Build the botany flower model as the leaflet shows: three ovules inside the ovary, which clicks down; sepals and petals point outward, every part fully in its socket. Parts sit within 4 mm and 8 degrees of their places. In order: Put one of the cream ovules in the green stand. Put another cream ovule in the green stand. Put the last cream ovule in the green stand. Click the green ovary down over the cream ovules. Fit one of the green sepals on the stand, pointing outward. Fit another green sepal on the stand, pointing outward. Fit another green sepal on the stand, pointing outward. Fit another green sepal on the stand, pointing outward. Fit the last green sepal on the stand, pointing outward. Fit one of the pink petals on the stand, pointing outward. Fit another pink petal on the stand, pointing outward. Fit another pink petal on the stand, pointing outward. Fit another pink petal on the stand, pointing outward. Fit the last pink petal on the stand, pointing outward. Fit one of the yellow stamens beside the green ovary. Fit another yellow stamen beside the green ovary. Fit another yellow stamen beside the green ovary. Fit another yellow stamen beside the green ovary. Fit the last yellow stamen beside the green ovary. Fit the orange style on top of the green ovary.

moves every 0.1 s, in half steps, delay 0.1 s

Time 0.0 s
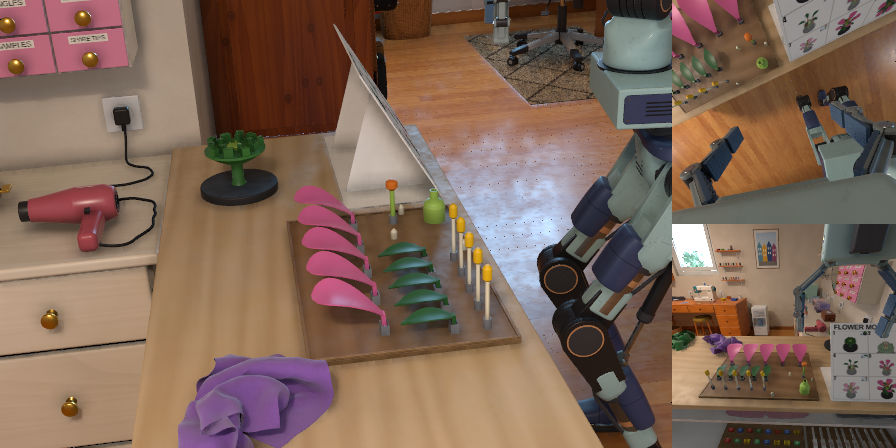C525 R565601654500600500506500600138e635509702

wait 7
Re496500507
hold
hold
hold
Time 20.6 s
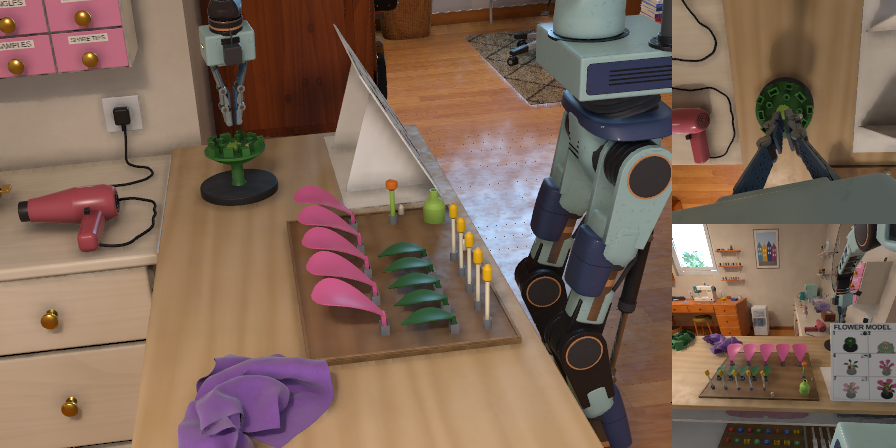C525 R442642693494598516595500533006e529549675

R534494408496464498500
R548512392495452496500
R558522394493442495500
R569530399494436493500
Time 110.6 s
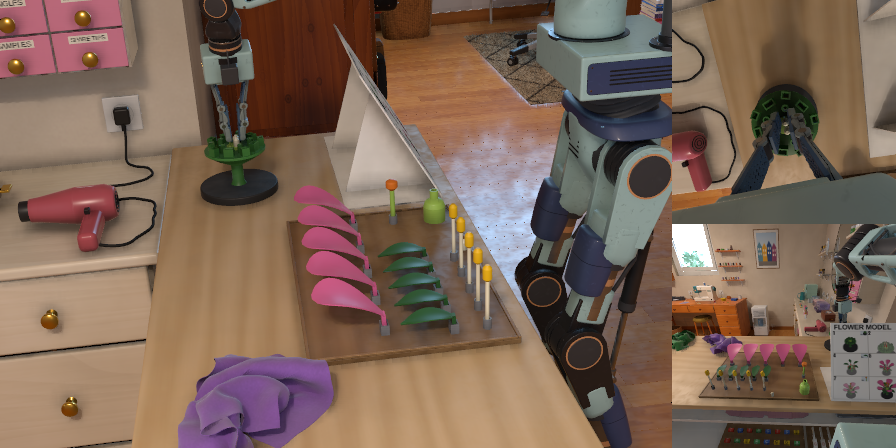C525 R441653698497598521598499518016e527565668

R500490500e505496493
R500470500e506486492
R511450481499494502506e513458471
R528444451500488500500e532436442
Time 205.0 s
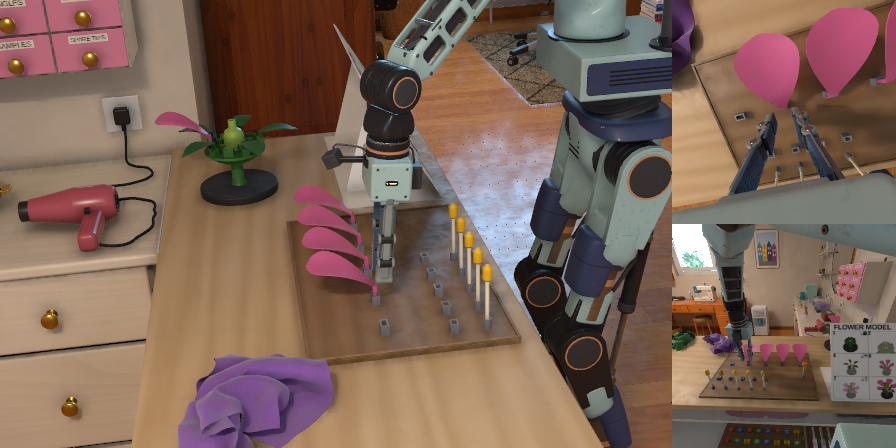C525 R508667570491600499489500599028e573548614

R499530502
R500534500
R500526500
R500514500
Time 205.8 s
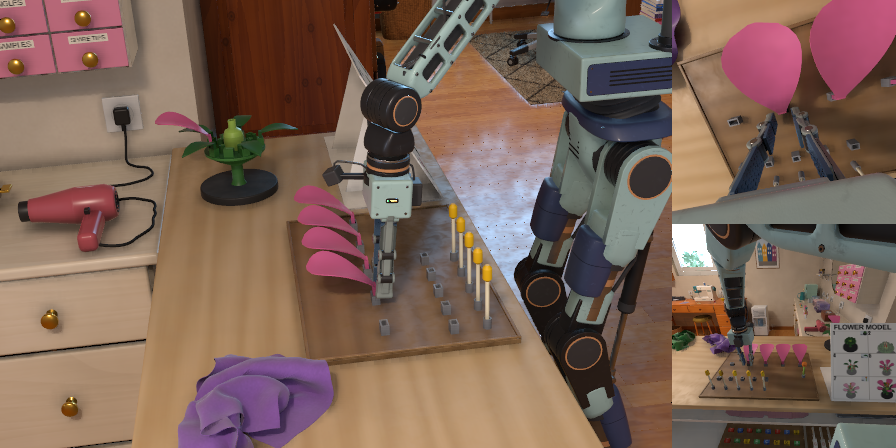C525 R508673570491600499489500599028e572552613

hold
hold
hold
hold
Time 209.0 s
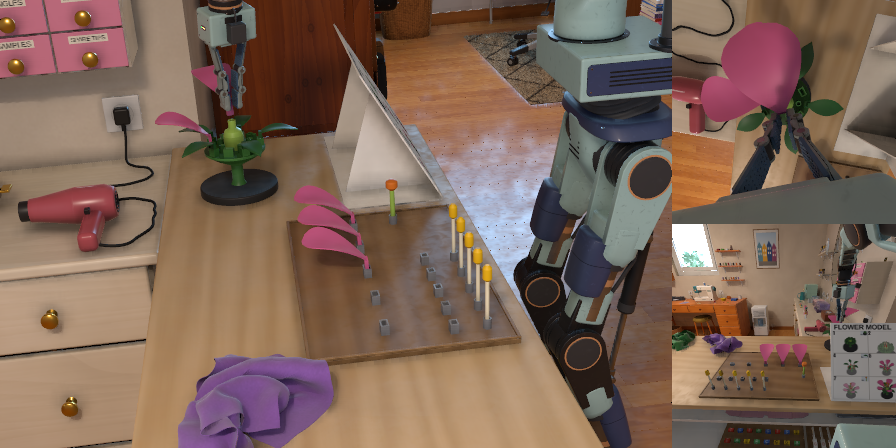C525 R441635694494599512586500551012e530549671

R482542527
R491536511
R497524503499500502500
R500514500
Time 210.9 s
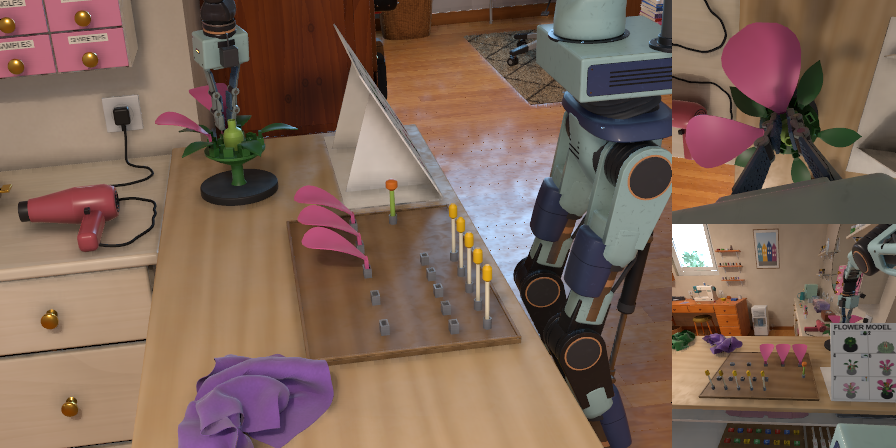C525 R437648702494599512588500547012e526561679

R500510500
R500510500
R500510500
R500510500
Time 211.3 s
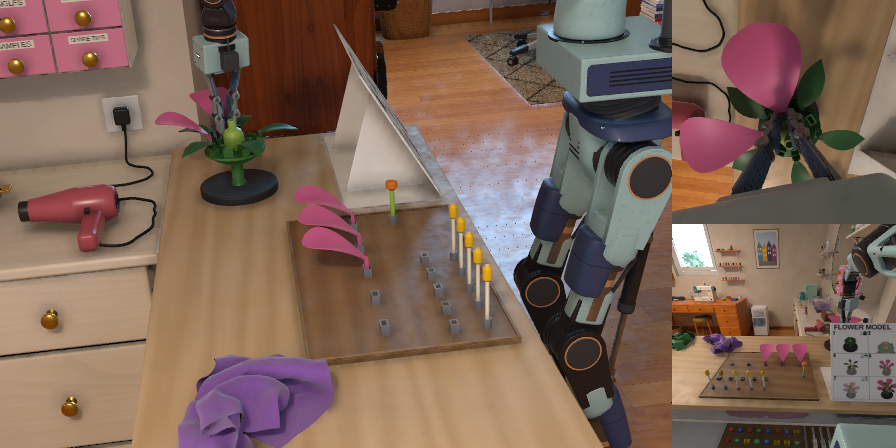C525 R437651702494599512588500547012e526563679

R500510500
hold
R500502500
hold
hold
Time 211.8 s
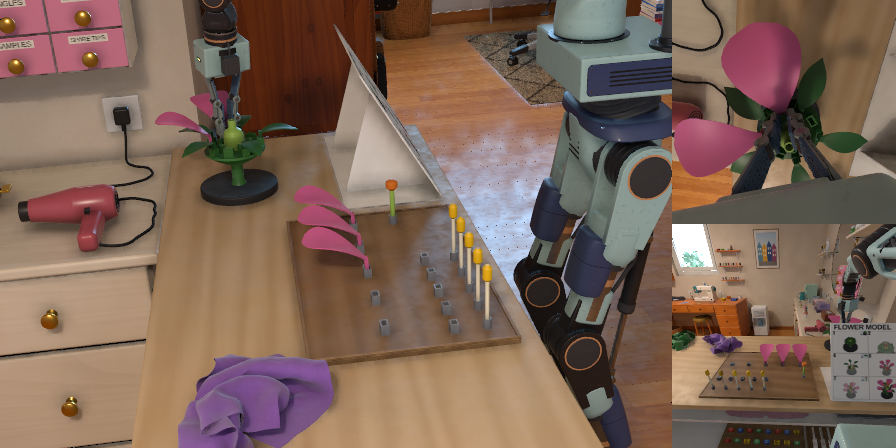C525 R437652702494599512588500547012e526564679

R500502500500500500510
R500502500500500500509
hold
hold
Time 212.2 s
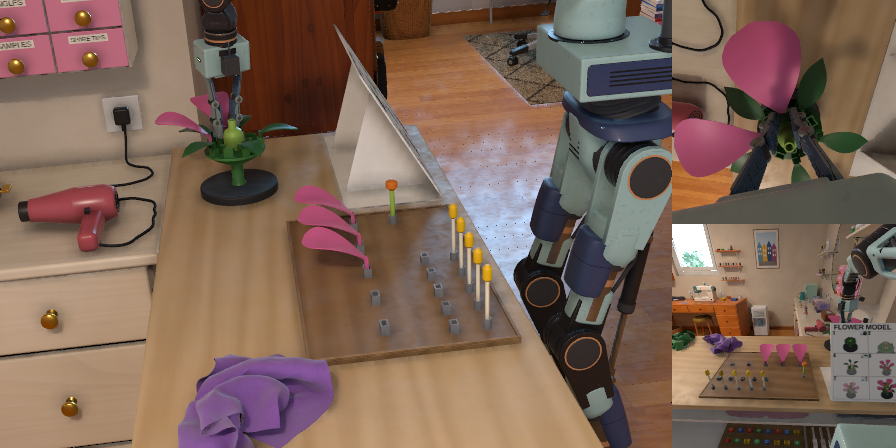C525 R437652702494599512588500547021e526563679

R500490500
R500468500
R507442490500498500500
R516426474500496500500e518442464
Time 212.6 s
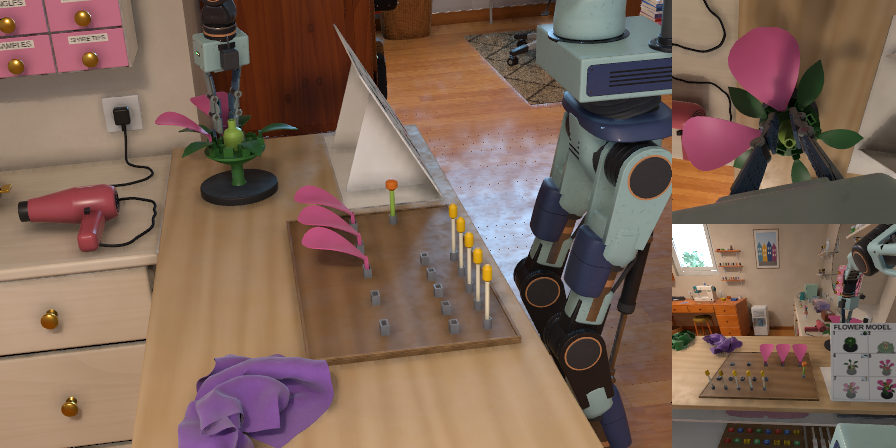C525 R437648702494599512588500548021e526562678

R532438448500490500507e529428439
R551470420501482498500e542426420
R563502401499476497500e551434415
R568516395499472497500
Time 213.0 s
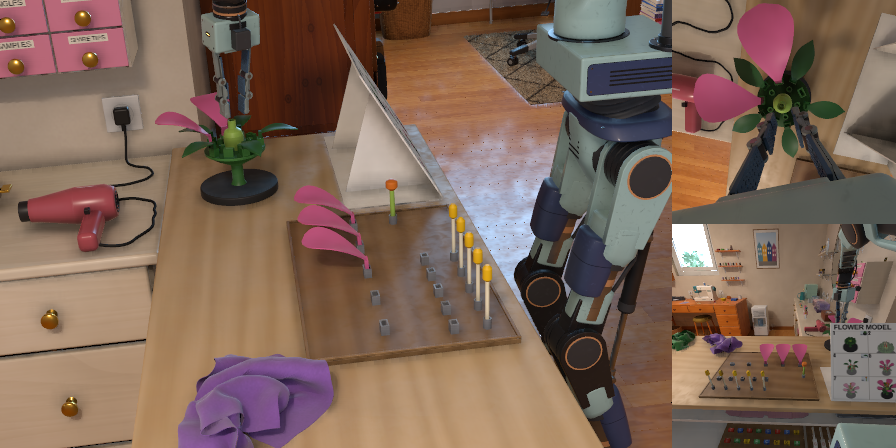C525 R445638688492599511583500556028e532547667

R567522398501470498500
R565524398501468498500
R565524398499464497500
R564524399499462497500
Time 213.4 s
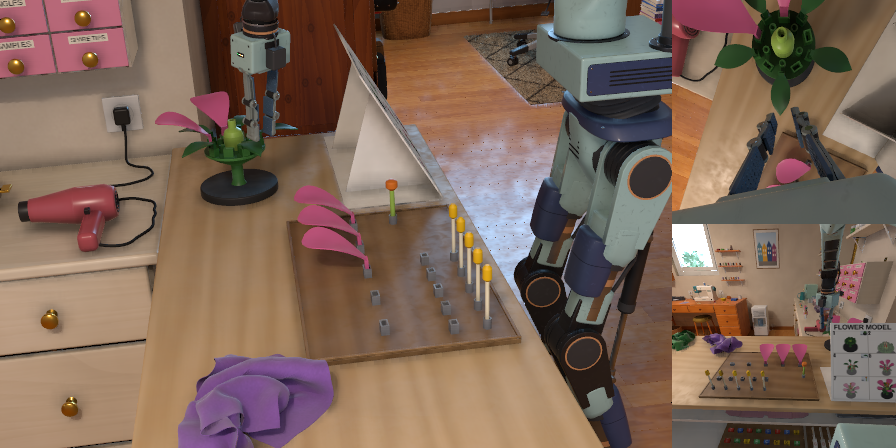C525 R459642666490599509567500574028e544536651

R568524396499462497500
R565524398499462497500
R565524398499462497500
R564524399499462497500e537494462
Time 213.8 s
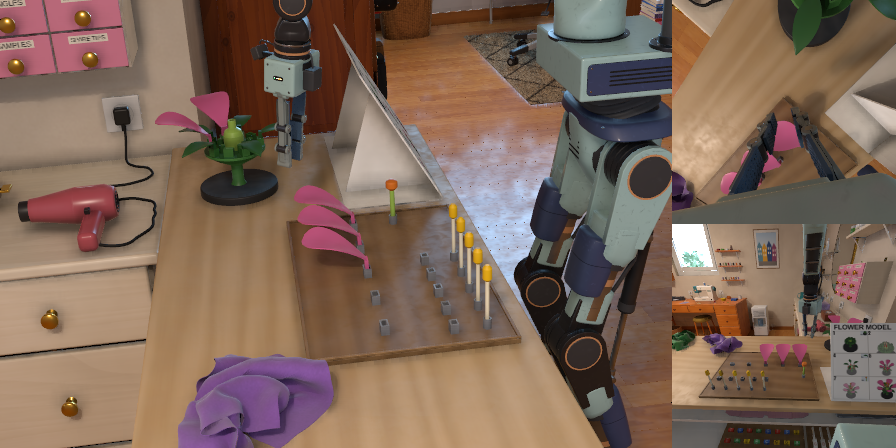C525 R473648644490599505543500590028e553530642

R568524396499462497500
R567524398499464497500
R564524399499466497500
R565524398499468497500
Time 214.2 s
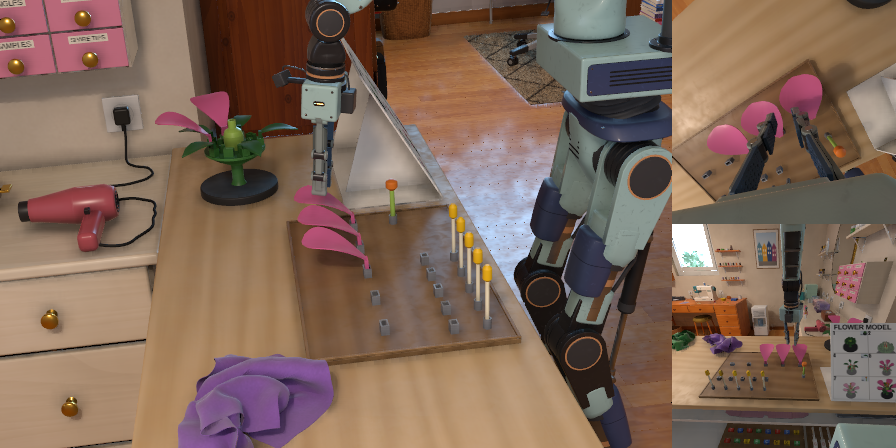C525 R487653621490599502516500599028e561528634

R563526401501470498500
R557526410501476498500
R549528423499482497500
R541530437498486499500
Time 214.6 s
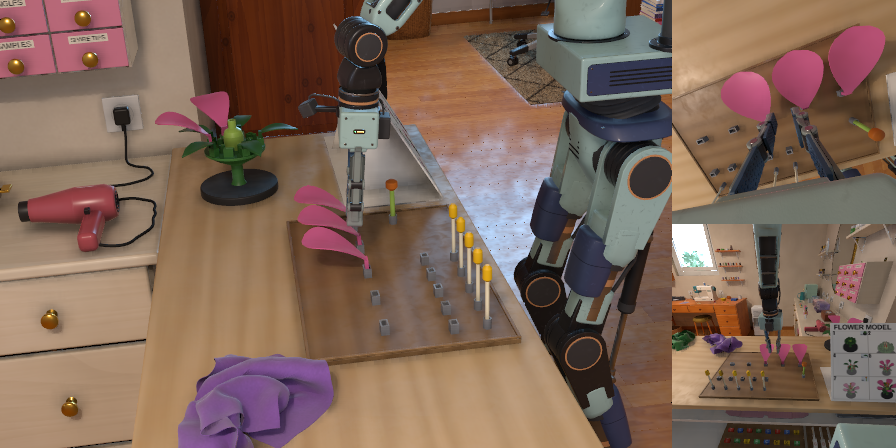C525 R502659599491600500494499600028e569532625

R528530456500492500500
R519528471498496499500
R508522486498498499500
R502514496
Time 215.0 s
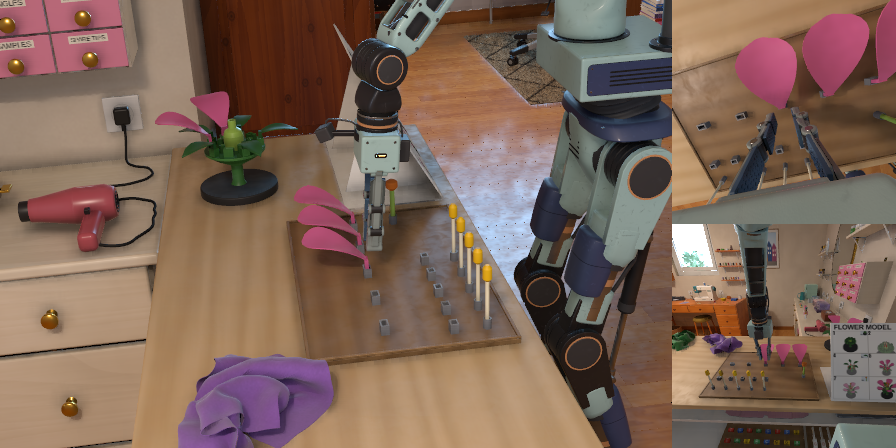C525 R506665592492600500490499600028e570535622

R500508500
hold
R499502502
hold
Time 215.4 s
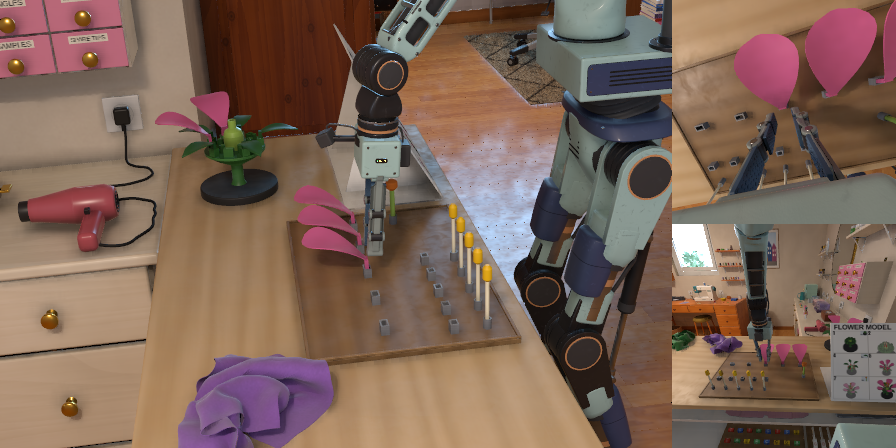C525 R506666592492600499490500599028e570537622

hold
hold
R500516500
R500530500
R500534500
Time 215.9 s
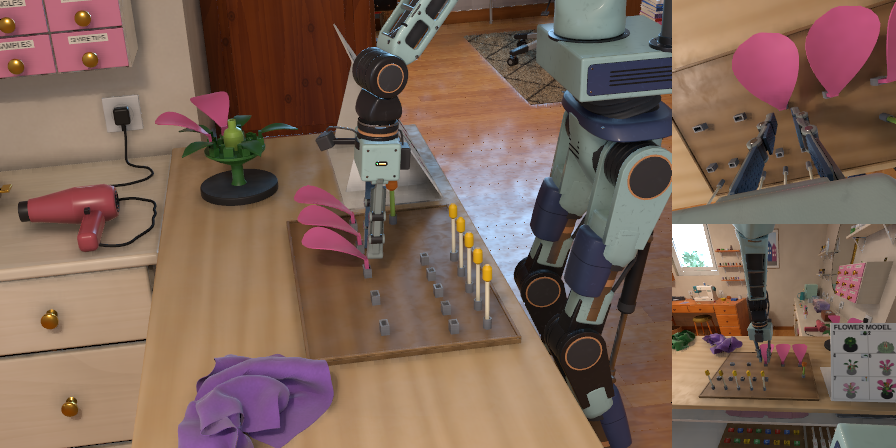C525 R506669592492600499490500599028e569537622

R500524500
R500514500
R498506499
hold
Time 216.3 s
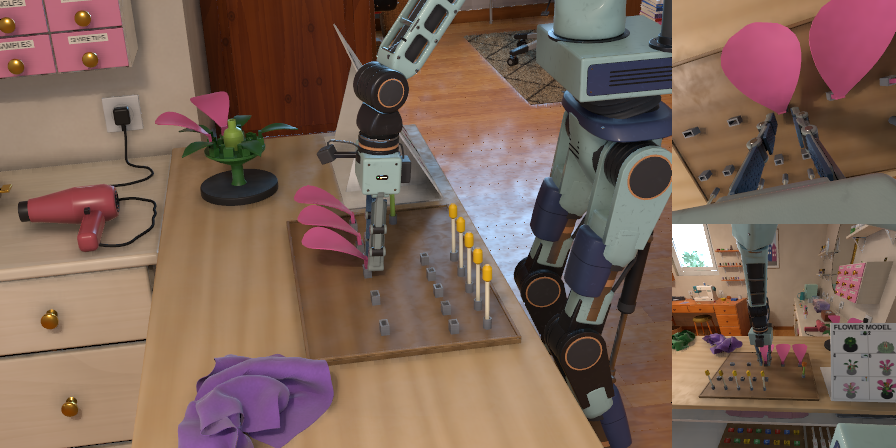C525 R506673592492600499490500599028e568541621

hold
R502500501500500500472
hold
hold
hold
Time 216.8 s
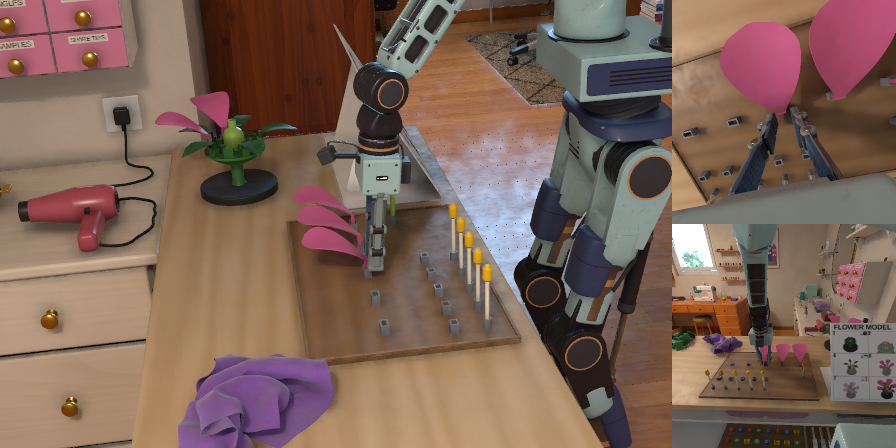C525 R506674592492600499490500599021e568541621

hold
hold
hold
hold
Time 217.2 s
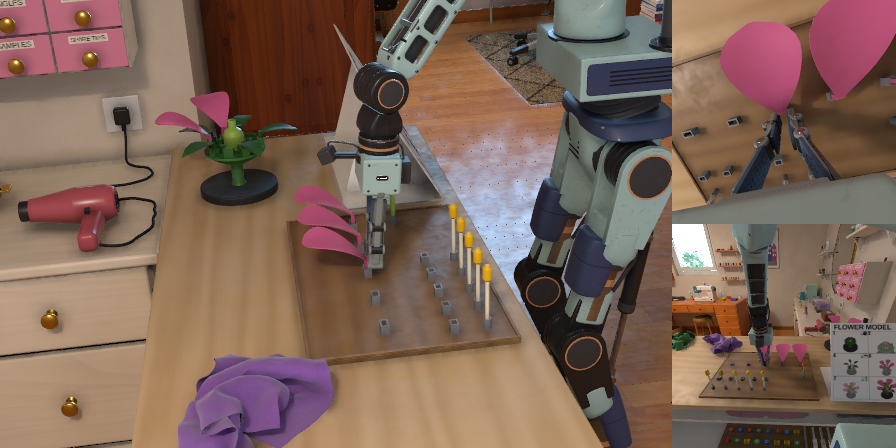C525 R506674592492600499490500599012e568541621

R500476500
R497450503e517470505
R485424515500496500500
R469414530500490500500
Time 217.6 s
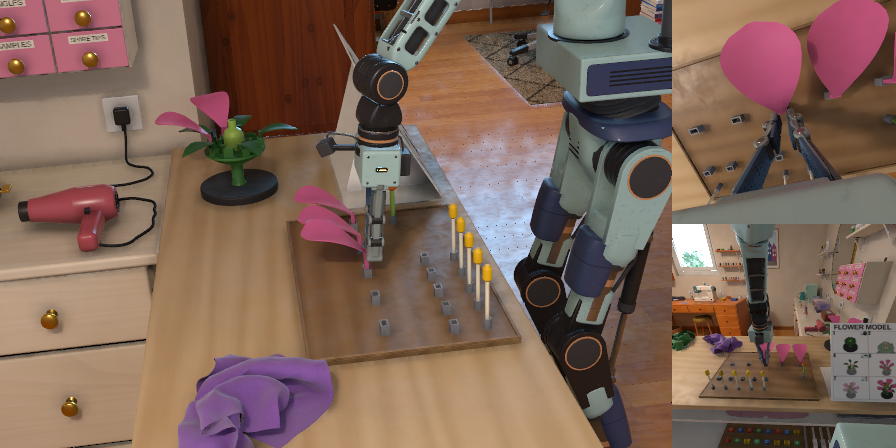C525 R505666593491600499489500599012e570535622

R443422554502482501500
R426444572502472501500
R416460585500464500500
R417472590499460502500
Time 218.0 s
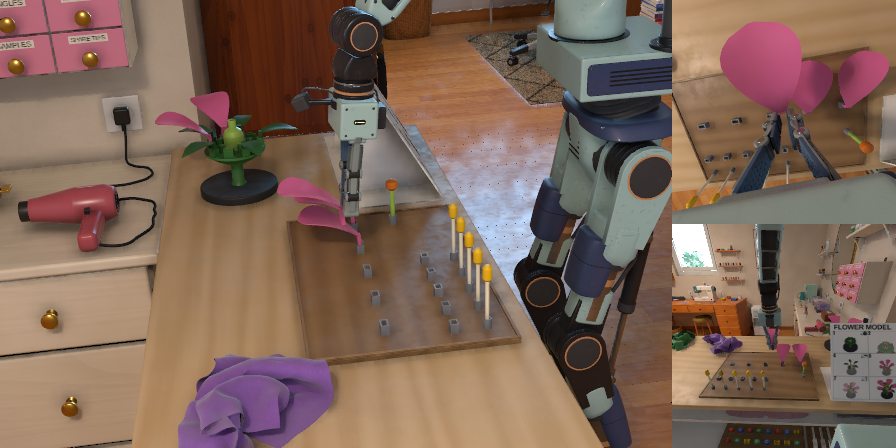C525 R495652603491600498476499597012e565528631

R419478593498454504500
R420478596500452504500
R423478599501450503500
R427478601499450502500e450506574
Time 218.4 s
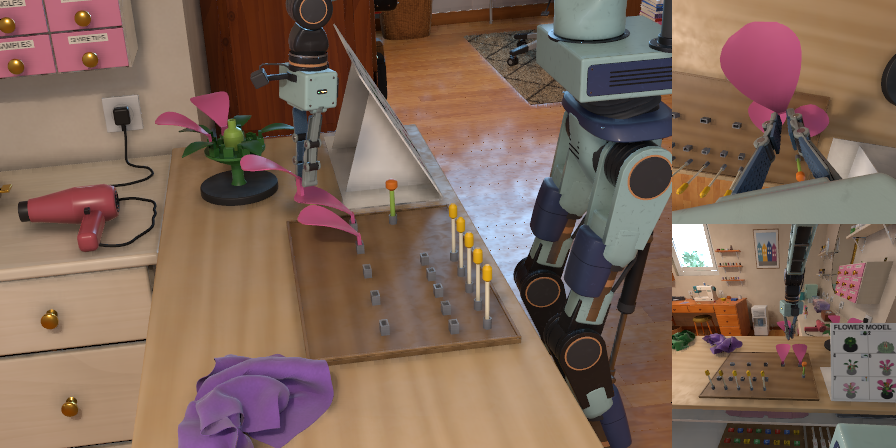C525 R477647623491599495446499584012e553526647

R429480602499450502500
R431480601498450504500
R433480606498452504500
R436478610499454502500
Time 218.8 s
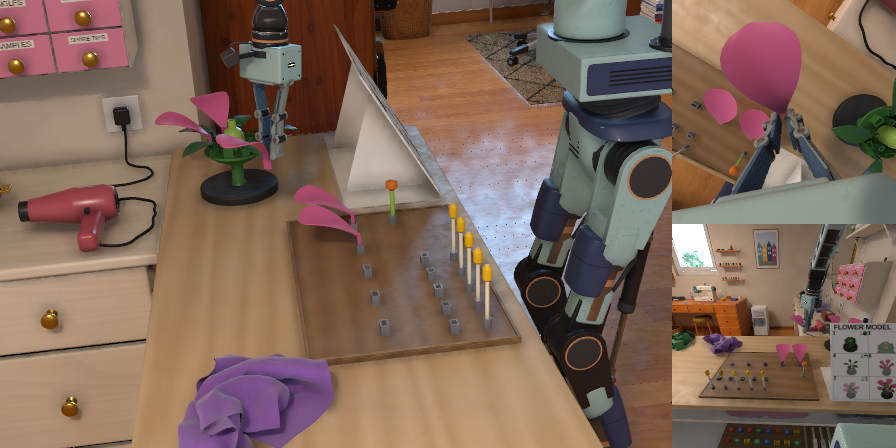C525 R462642645493599491418499558012e543528664

R438480610499458502500
R442482608499464502500
R446488603499468502500
R454496595499474502500
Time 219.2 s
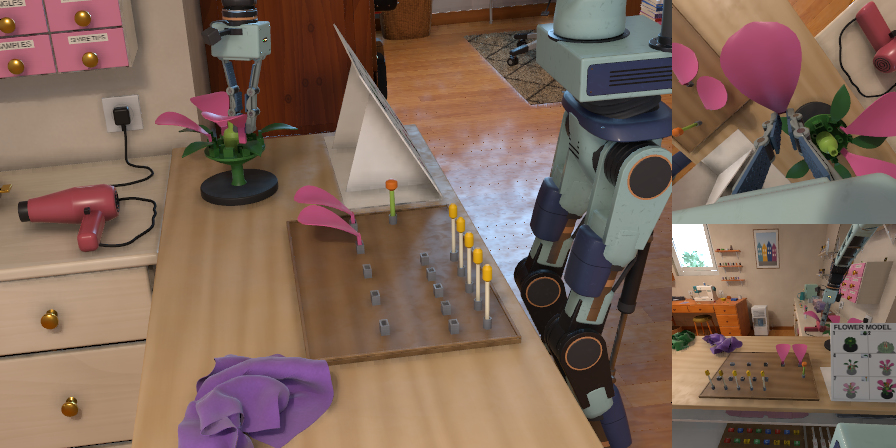C525 R449638669495599488404499529012e534536681

R463508580499482502500
R471520560499488502500
R484528532
R493530512502498501500
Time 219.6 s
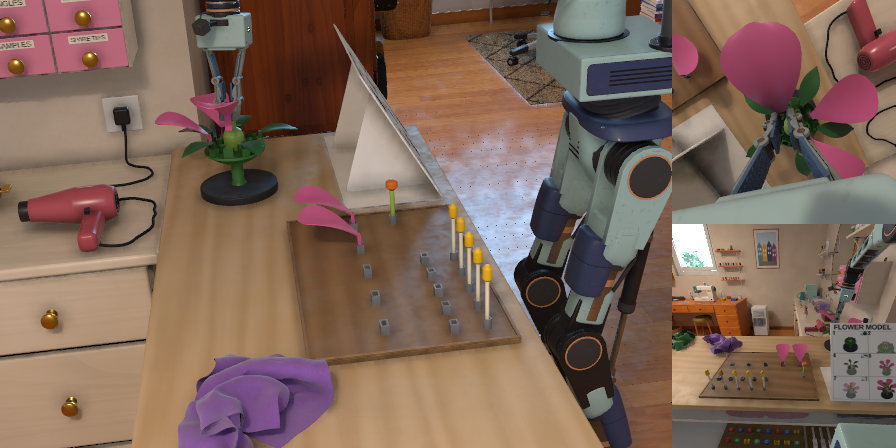C525 R440640688497599486401499514012e528552693

R498522499
R501514498
R500510500
R500508500
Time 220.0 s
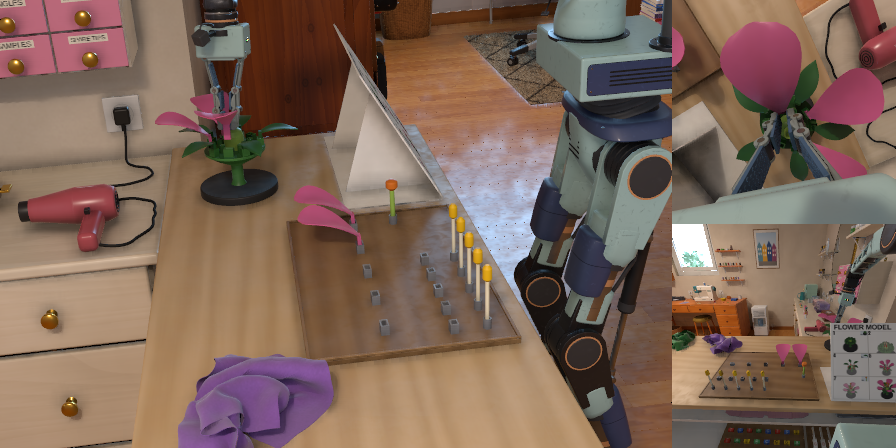C525 R440644688496599487401498514012e527553692

R500506500
hold
hold
R500500500
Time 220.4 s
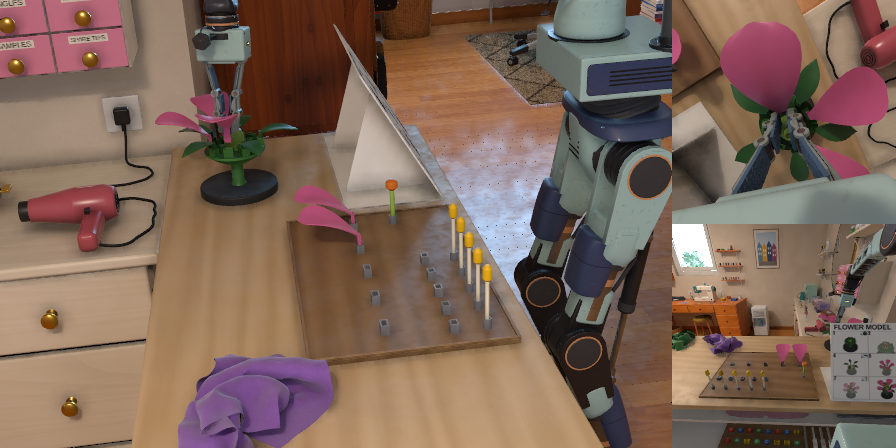C525 R440646688496599487401498514012e527554692

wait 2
R499502497
R501504494
R501506494
R500508496
R500510500
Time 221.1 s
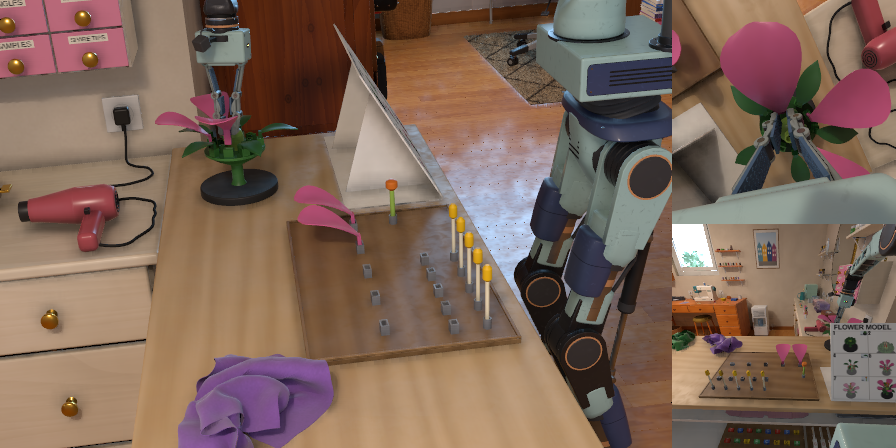C525 R440646687496599487401498514012e527554692

R500512500
R500512500
R500512500
R500512500
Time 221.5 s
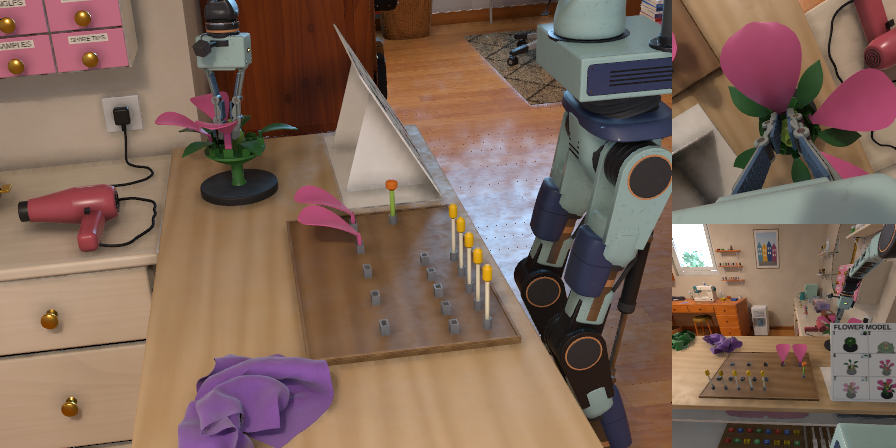C525 R440649687497599487401498514012e527555692

R500512500
R500510500
R500510500
R500508500
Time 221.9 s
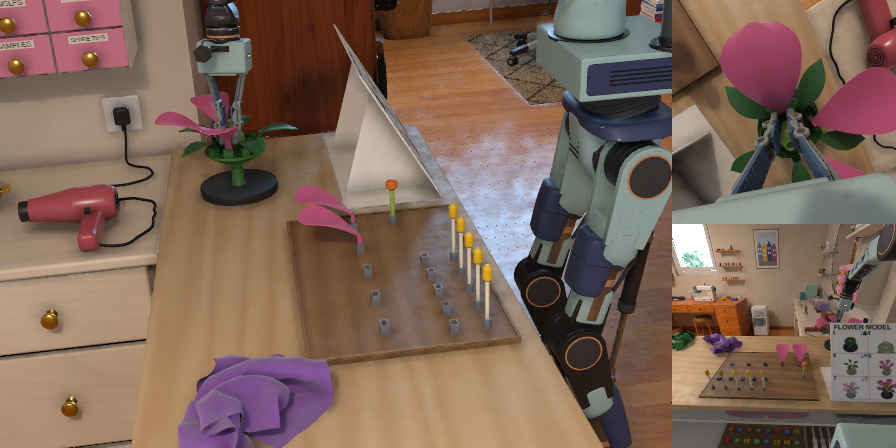C525 R440651687496599487401498514012e526557692

hold
R500502500
hold
hold
R500502500500500500510
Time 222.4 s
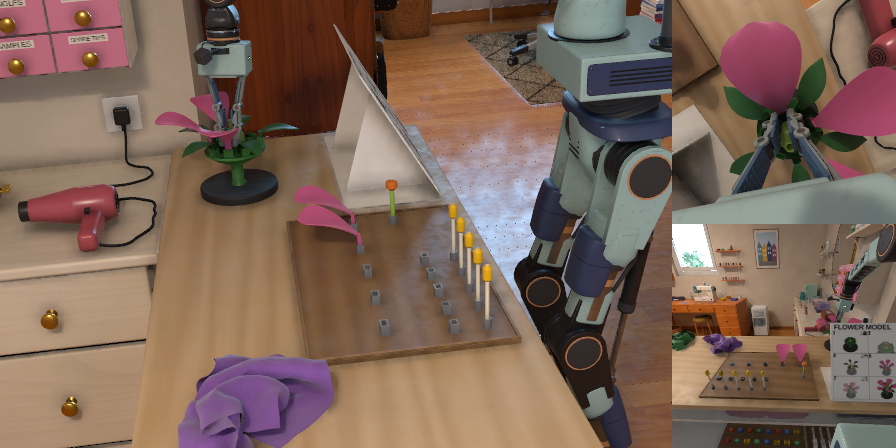C525 R440652687496599487401498514012e526557692

R500502500500500500509
hold
hold
R500492500
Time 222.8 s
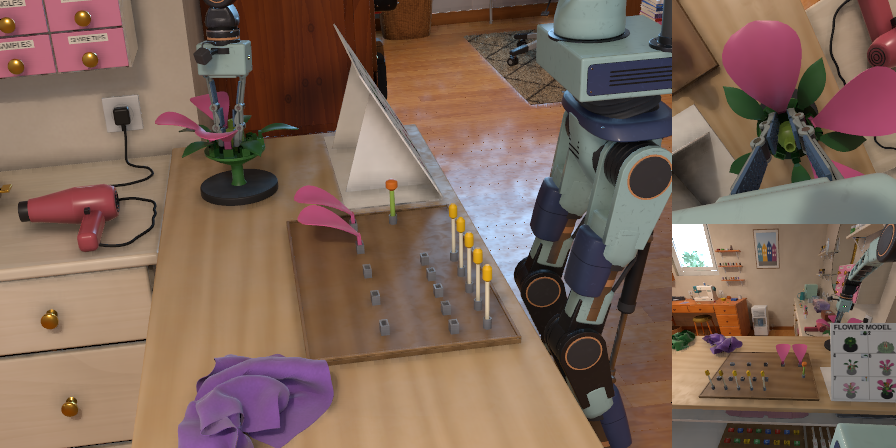C525 R440652687496599487401498514020e526557692

R500470500
R503440497
R510414491500502500500
R524410471501510498507e529420474
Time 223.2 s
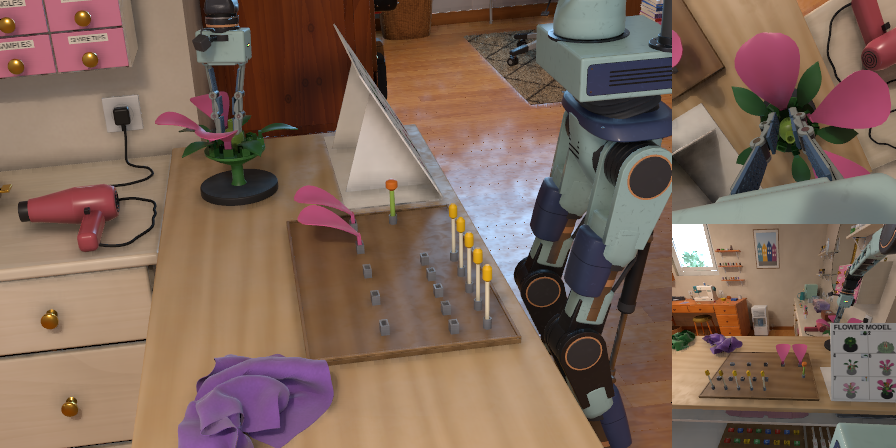C525 R440643687496599487401498514021e527553692

R550436441501522498500
R571470418503532497500
R582504409503542497500
R582526409504550495500
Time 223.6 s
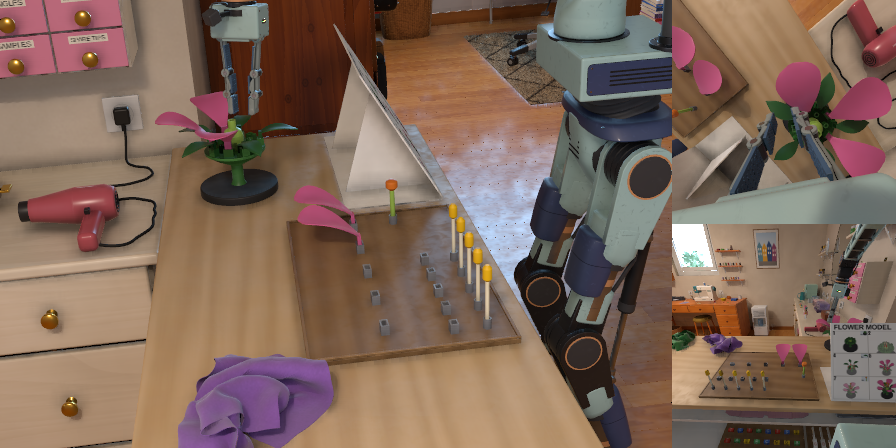C525 R452632673494599489405498532028e536532683

R582538409504554495500
R578538412504554495500
R578538412505556493500
R579538410503558493500e538496414
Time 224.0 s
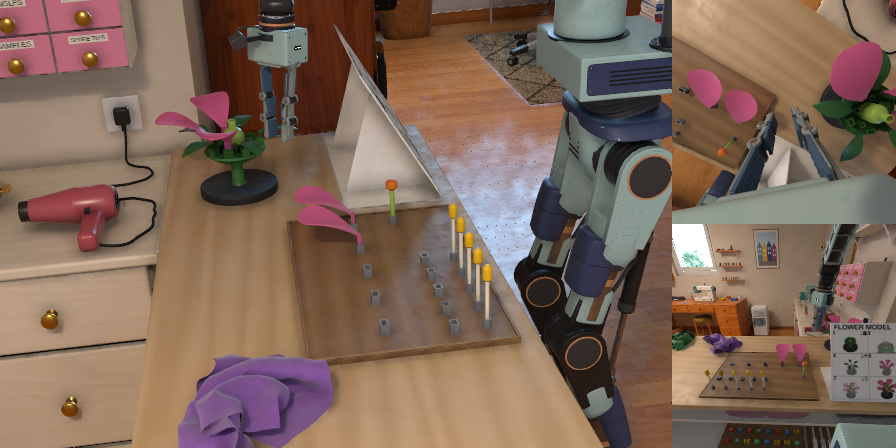C525 R471641652494600496429499571028e548522663

R582538407503560493500
R578536412502556495500
R579540410501552494500
R577542414501546494500
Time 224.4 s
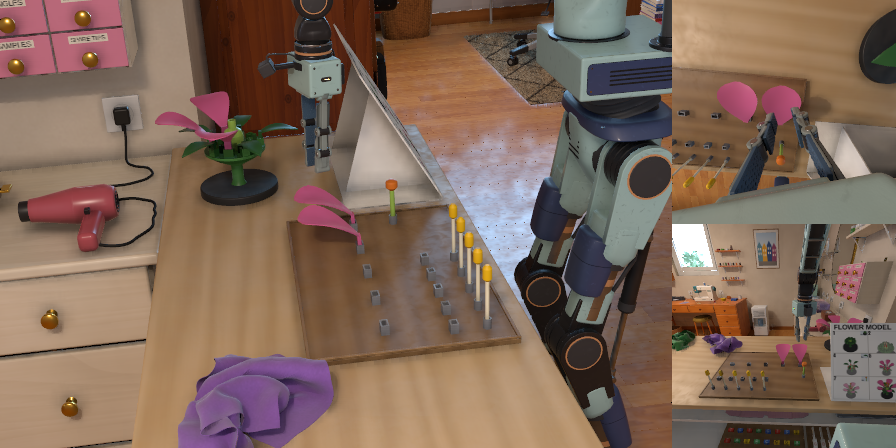C525 R488649632497600499465500594028e556522646

R572544420501538494500
R560546433500530496500
R544550450501520498500
R528546466500512500500
